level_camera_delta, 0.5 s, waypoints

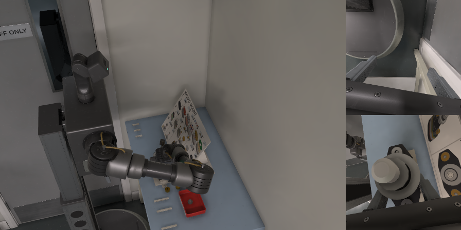R -81 1448 1174, -13 87 48, 97 0 26, 58. L -410 1794 1380, 9 100 2, -5 -2 100, 110. Camera 2381, -1 68 73, 100 1 0

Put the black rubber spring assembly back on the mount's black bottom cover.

R500509501500500500487 L500500500
